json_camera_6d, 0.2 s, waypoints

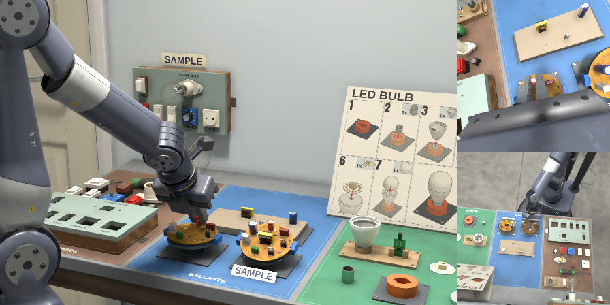R -60 126 1296, 23 62 75, 92 12 -38, 11. Camera 561, -1 -96 -29
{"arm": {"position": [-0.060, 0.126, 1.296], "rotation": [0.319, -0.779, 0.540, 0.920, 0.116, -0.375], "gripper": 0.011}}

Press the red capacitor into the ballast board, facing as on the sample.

{"arm": {"position": [-0.060, 0.128, 1.296], "rotation": [0.319, -0.779, 0.540, 0.919, 0.116, -0.376], "gripper": 0.000}}
